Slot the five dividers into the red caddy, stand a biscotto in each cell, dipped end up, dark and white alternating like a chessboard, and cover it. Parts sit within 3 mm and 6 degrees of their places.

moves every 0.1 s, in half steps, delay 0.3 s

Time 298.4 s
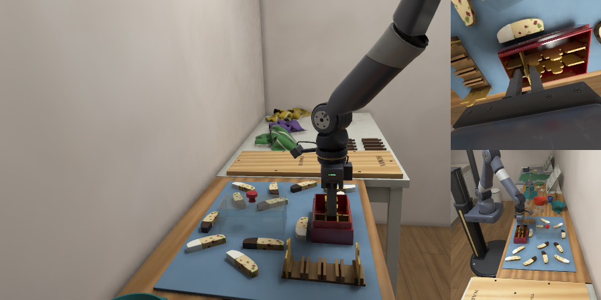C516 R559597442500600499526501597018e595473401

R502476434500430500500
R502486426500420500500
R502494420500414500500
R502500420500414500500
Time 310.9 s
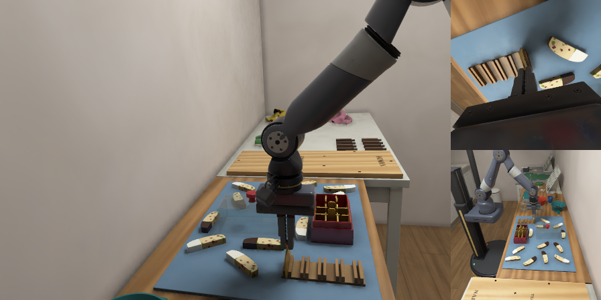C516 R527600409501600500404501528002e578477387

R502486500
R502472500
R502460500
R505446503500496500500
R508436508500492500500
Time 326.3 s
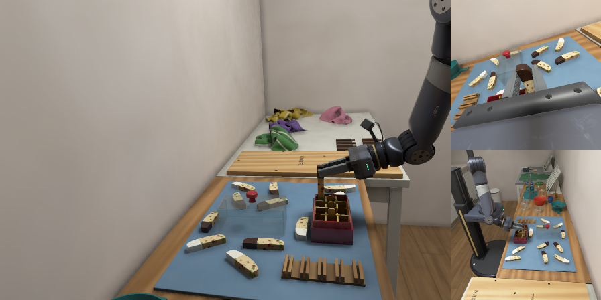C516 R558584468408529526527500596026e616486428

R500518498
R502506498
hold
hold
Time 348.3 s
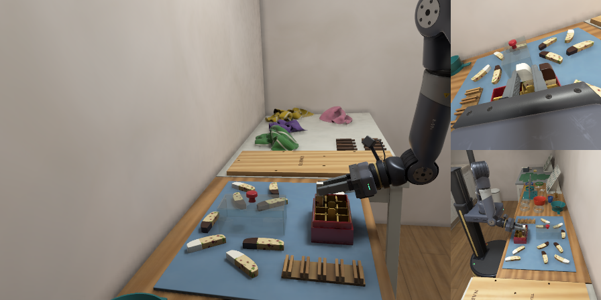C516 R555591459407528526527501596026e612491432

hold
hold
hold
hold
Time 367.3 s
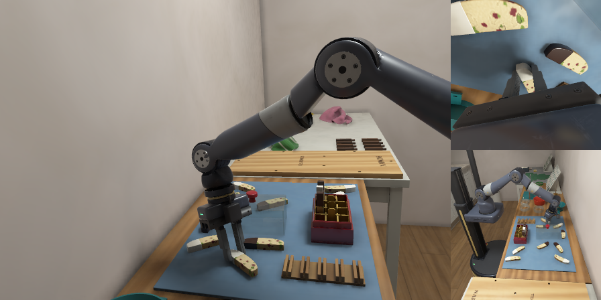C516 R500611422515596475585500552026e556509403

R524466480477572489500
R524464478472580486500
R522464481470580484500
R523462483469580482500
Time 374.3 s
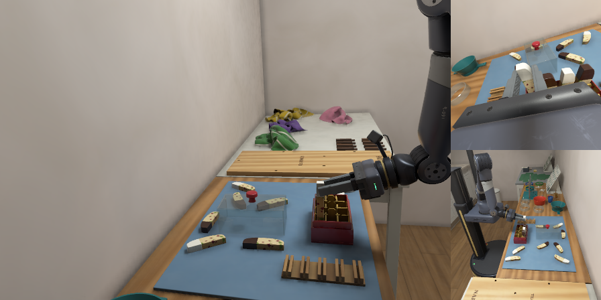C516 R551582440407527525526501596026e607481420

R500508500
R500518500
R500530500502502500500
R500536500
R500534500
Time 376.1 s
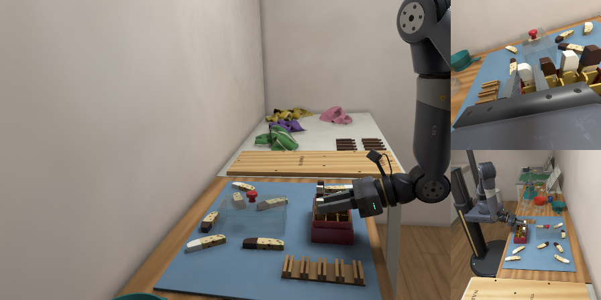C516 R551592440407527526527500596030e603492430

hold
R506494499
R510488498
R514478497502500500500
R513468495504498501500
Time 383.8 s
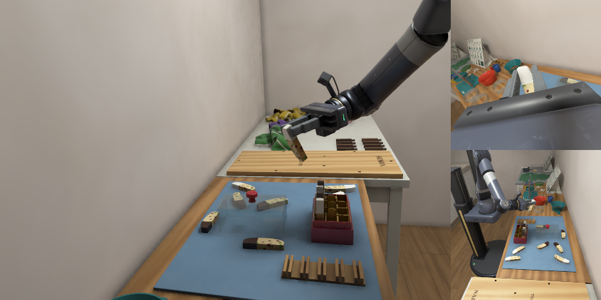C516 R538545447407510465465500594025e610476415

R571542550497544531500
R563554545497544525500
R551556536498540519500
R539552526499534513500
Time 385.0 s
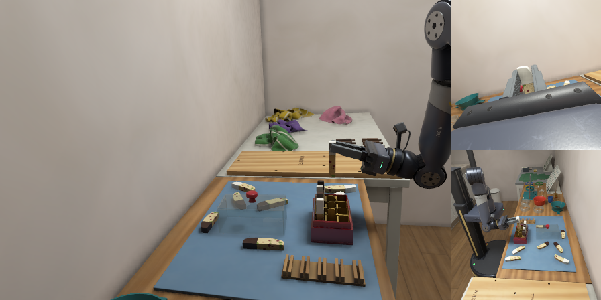C516 R565563466408472526527500596025e621496437

R498498498
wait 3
R500500500
R498504500498498500500
R498518498
R498530498
R500542500
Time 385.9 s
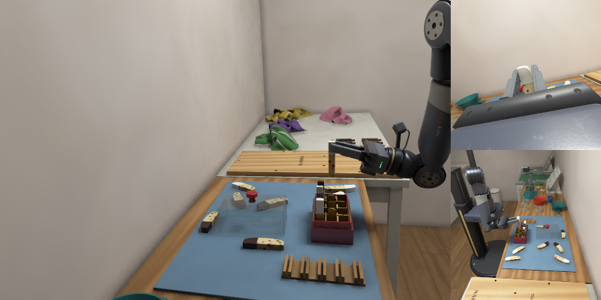C516 R565563466407472526527500596025e620496437

R500548498
R500550498
R500552498
R502554500
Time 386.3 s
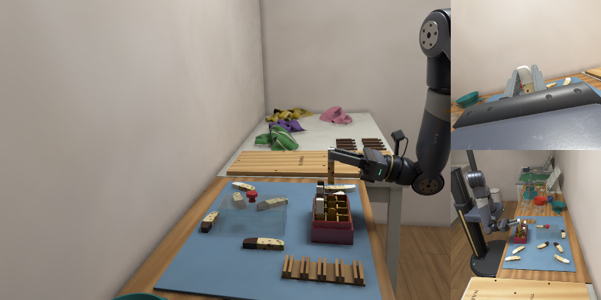C516 R565571466407472525526501596025e620504443

R502556498
R500548498
R500538498
R500524498
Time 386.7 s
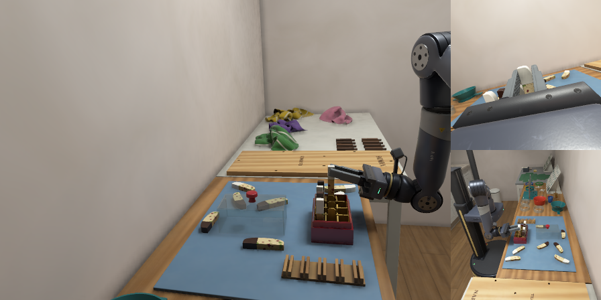C516 R565583466407472525526501596025e619516448

R500514500
R500506500
hold
hold
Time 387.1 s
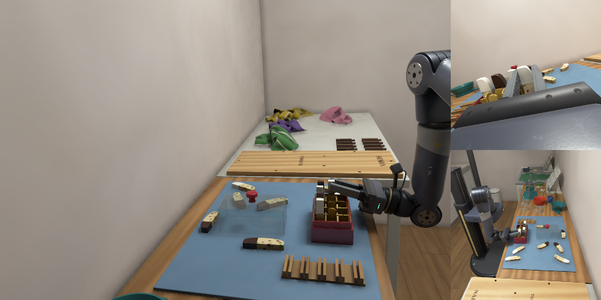C516 R564590466407472525526501596025e619522451

R500500498500500500504
hold
hold
hold
hold
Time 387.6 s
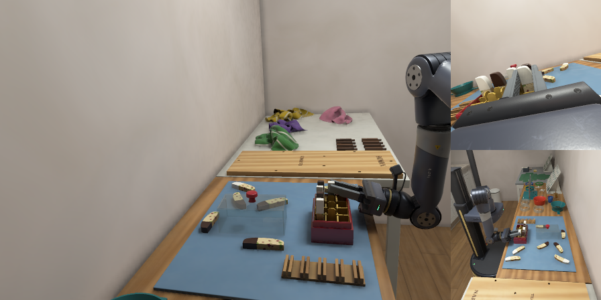C516 R564591466407472526526501596026e619522451

hold
R506494499
R509488496
R513480495502498498500
R515470495505496493500
R509458494513488487500
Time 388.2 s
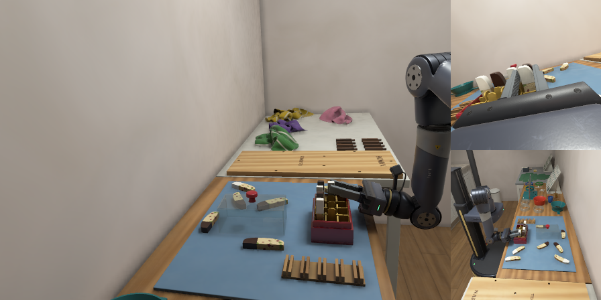C516 R565590466407472525526501596029e620521450

R492448494521480477500
R471448498531472466500
R452454505539466456505
R435470513542464451500
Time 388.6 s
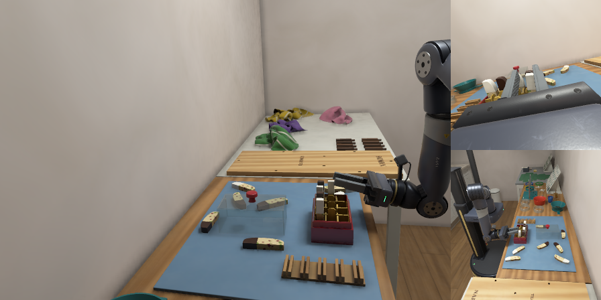C516 R567584465405476520522495597029e623514448

R422480518546462449510
R417496523548462448500
R416506527548462448503
R415516532548462448500
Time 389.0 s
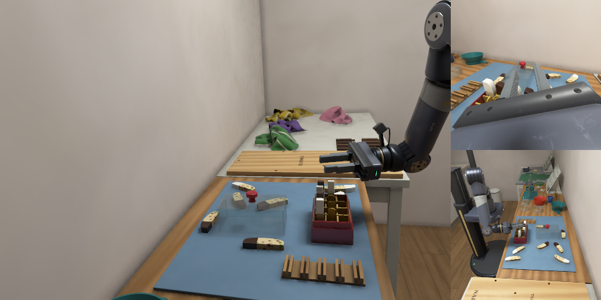C516 R557575466400505493492466594034e620494436

R415524533548462448500
R418532535548462450500
R421538538550460450500
R425542540550462450500
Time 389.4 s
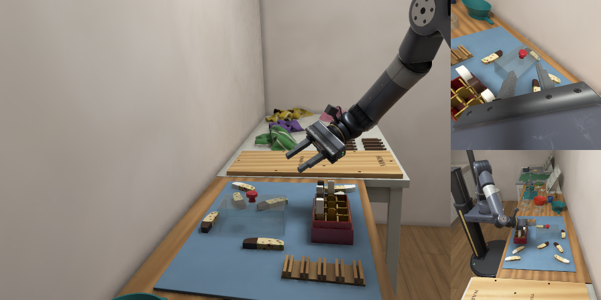C516 R537577473419552474445447565042e603490428

R427548539550462450500
R437556537548464450500
R446562535546466451500
R461558529541470456500
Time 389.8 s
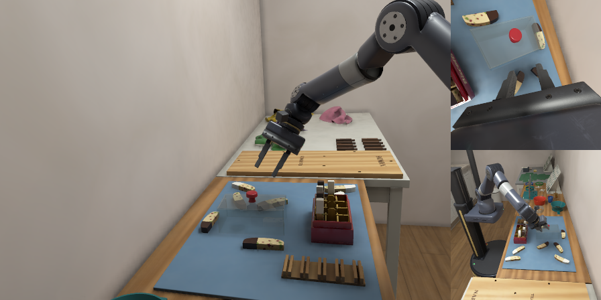C516 R519585482453586481413458525042e585500428

R472552523535474463500
R485538514525482474500
R495526507515490484500
R500512502508494492500
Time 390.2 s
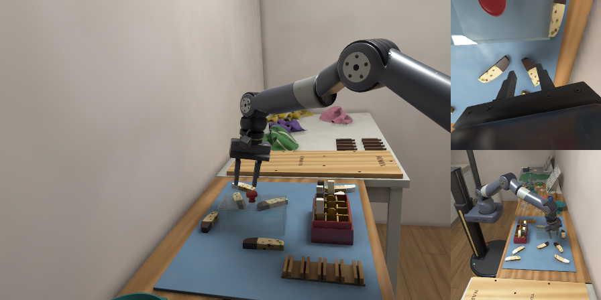C516 R508598489488599504401488492042e569518426

hold
R503500497500500500500
hold
hold
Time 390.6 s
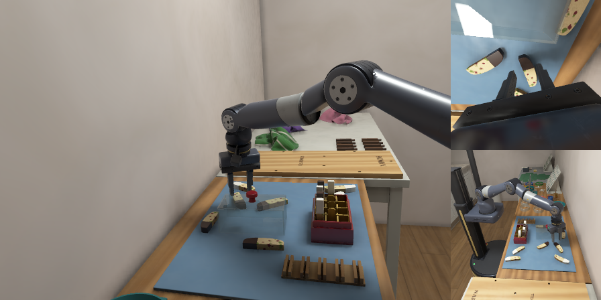C516 R506603491498599514401500483042e565522425

R500504500
R500512500
R498522498498502500500
R498528500
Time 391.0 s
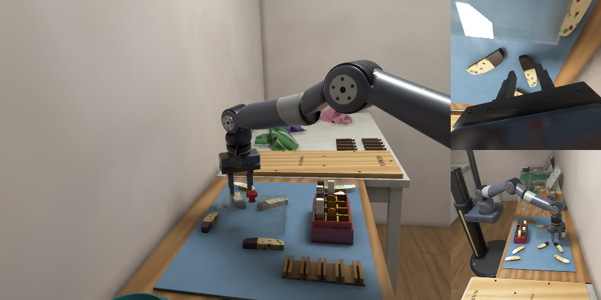C516 R506603490498599514401500484042e565522425

R498530500
R502528500
R502522498
R502514498
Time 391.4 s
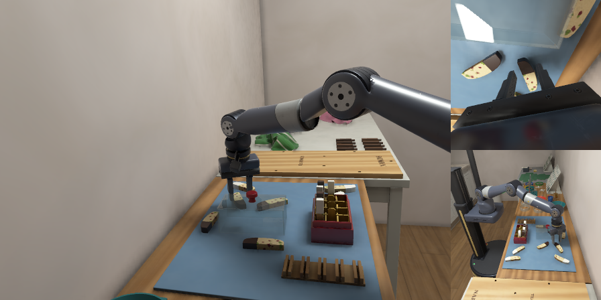C516 R505607491498599513401500484042e565525426

R502506500
hold
R502498500500500502482
hold
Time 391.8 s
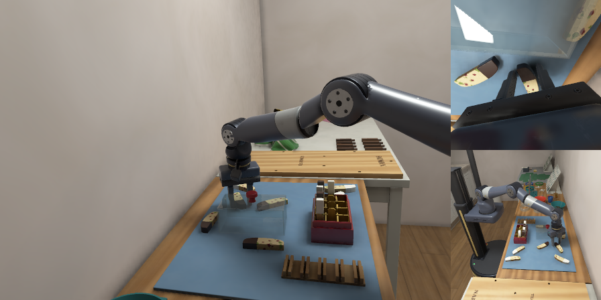C516 R505613491498599513401500484042e564528426

R502498498500500500500
hold
R500498500
hold
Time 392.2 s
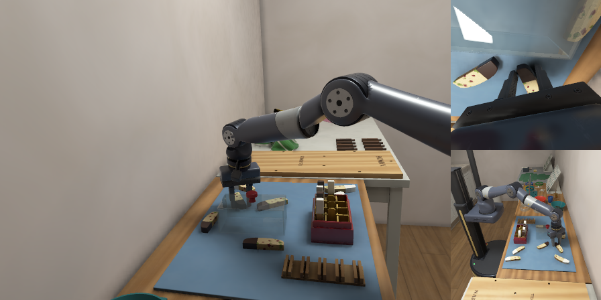C516 R506613491497599513401499484033e564528426

hold
hold
hold
hold
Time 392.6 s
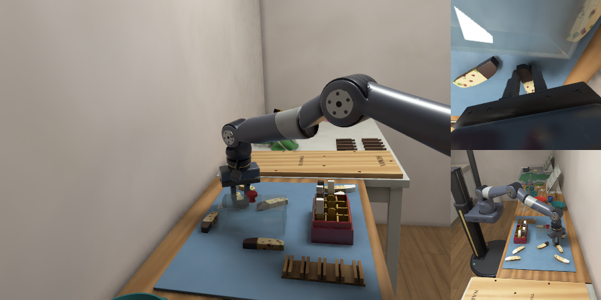C516 R505613491498599513401500484026e564528426

R504498499
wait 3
R502492498
R502484498497502503500
R505468495492510510500
R508452490487518515500
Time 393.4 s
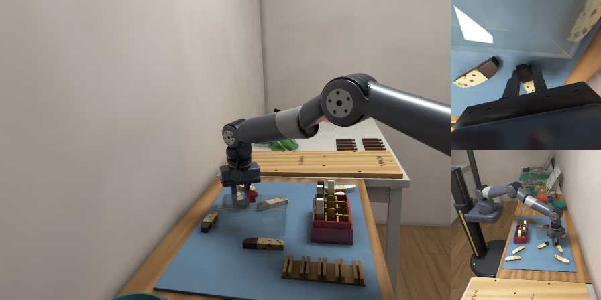C516 R506613491498599513401500484026e564528426

R517430484479528525500
R525420476471536533500
R536414467464542539500
R545412461460544542500
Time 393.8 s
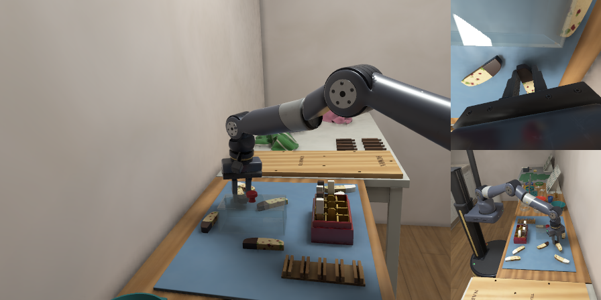C516 R506607490492599508401493492026e567522427

R554414457460546542500
R562420455460548542500
R567426452459550544500
R571432453459548544500
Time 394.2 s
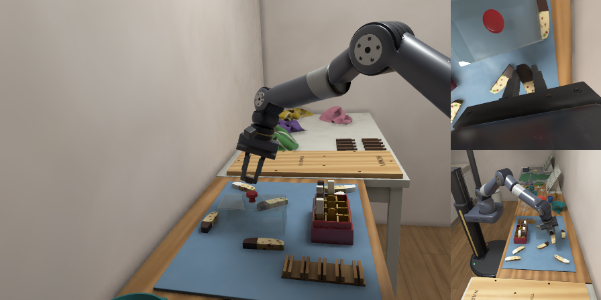C516 R515586482460591488412465531026e586496425

R576436454459548544500
R578442454460548542500
R582452453460548542500
R582462453460548542500
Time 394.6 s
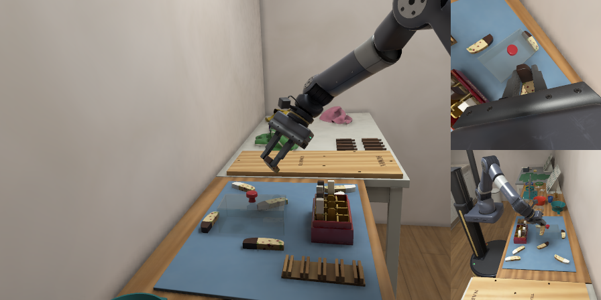C516 R527573474432572485440457567026e599483420

R580478455461546544500
R575494460462544541500
R563508471467540536500
R551514480474536530500
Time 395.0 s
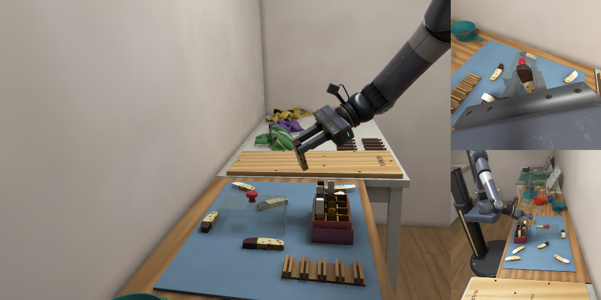C516 R545562464410543498483469594026e614473411

R532518489482526520500
R519518494489516513500
R508510498495506505500
hold
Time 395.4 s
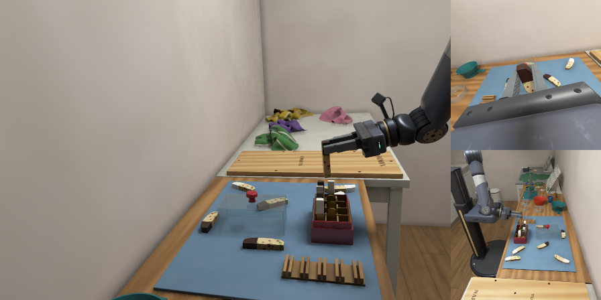C516 R560563457404517523522495597026e621474415

hold
hold
hold
hold
R498500498
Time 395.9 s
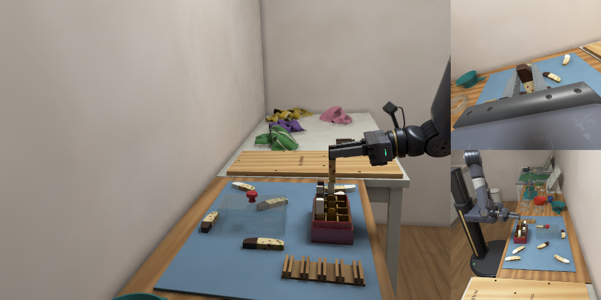C516 R562565457405514527527499596026e621476417

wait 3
R500502500
R500506500498500500500
R502516502
R502528502
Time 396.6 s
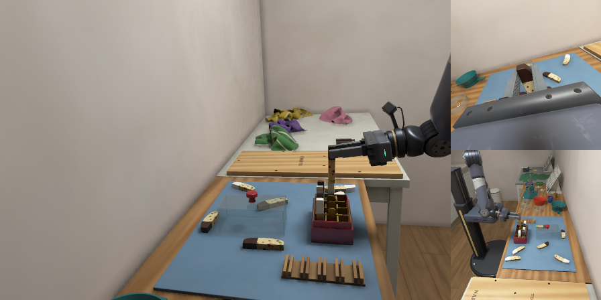C516 R562565457405514527527499596026e621476417

R500540500
R500548498
R500552498
R500552500
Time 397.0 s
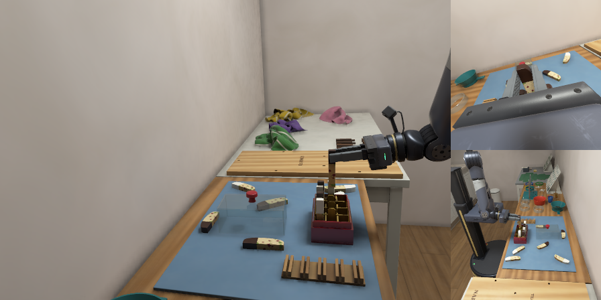C516 R562569457405514526527500596026e620480422

R500554500
R500554500
R500548498
R500538498
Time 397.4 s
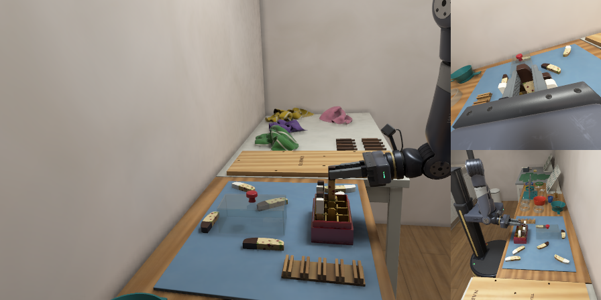C516 R562581457405514526527500596026e619490432

R502526498
R502514500
R500506500
hold
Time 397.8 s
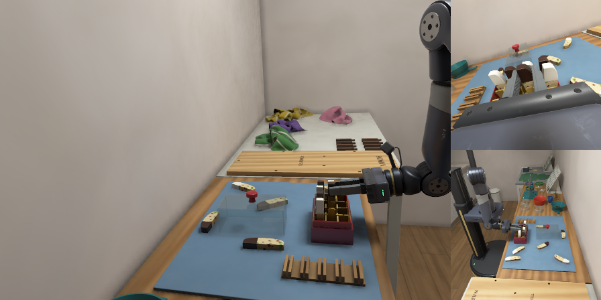C516 R562591457405514526527500596026e618499439

hold
R500500498500500500504
hold
hold
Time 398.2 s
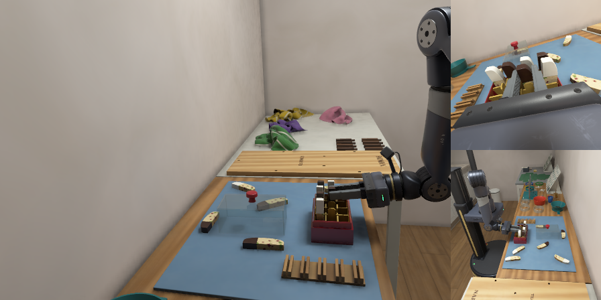C516 R562592457405514526527500596025e618499439

hold
hold
R502498500
hold
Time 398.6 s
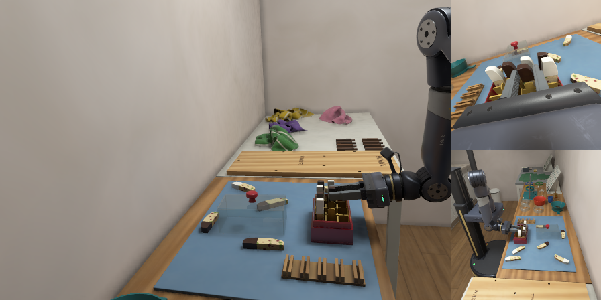C516 R562592457405514526527500596029e618500440

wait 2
R503494497
R509490496
R515482495504498499500
R517474494512494497500
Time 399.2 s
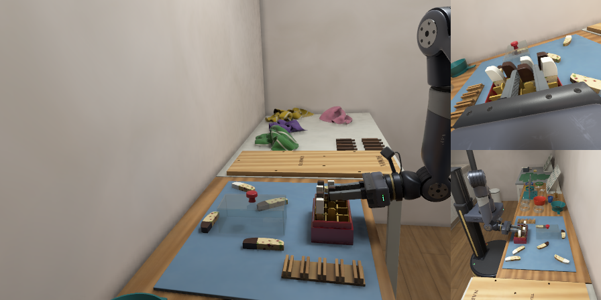C516 R562592457405514526527500596029e618499439

R517466494523488493500
R517460494537482490500
R512458497554474484500
R507462503565468481505
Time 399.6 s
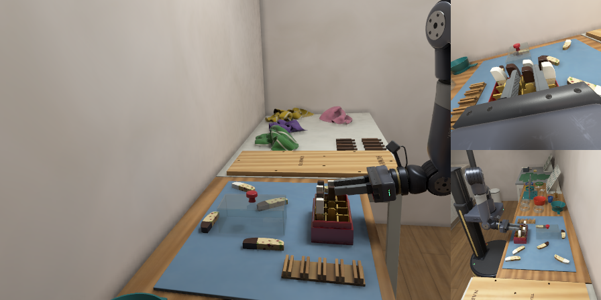C516 R566587456404514523522491597029e623494436

R504468509571466480500
R504474516573464479505
R505482523575462479500
R509490529573460479503
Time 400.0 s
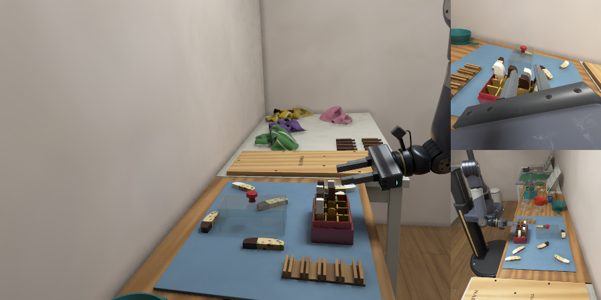C516 R568579456402520510497447585034e626485429

R509500533573458477500
R510506535573458477500
R510514537569456480500
R510520537567452479500
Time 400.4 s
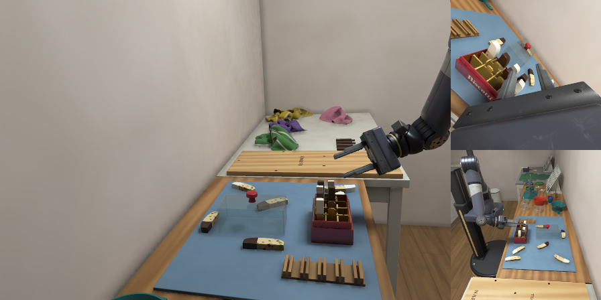C516 R569576463406534495466414538042e626482425

R510524537567450479500
R512526534565448479500
R512530536563444478500
R512532536559442479500
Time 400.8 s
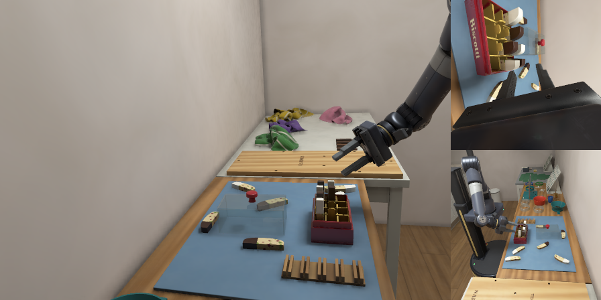C516 R571580471417553486450416477042e624483426

R512532534557440479500
R514534534555438479500
R514534534552434478500
R514536534548432477500
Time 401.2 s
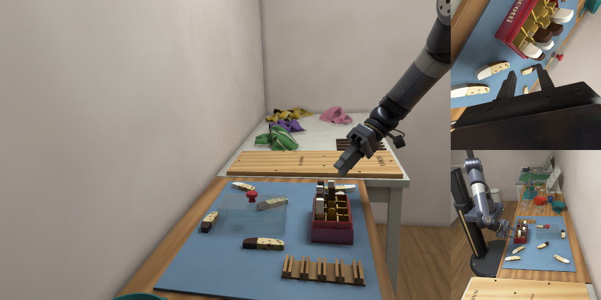C516 R574587479434573482462447424042e620486429

R513536530544430478500
R512536528538432479500
R511532522531440481500
R508528519525448484500
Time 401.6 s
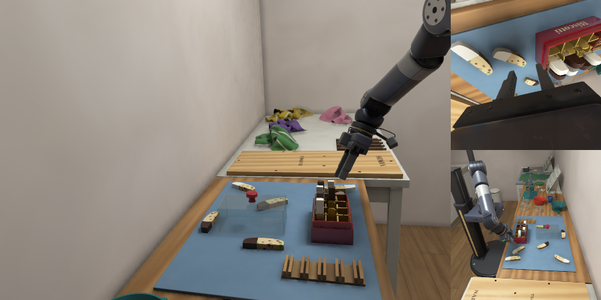C516 R577595485454587483498479402042e616489431

R507518511516464488500
R503510505508478492500
R502504502505490497500
hold
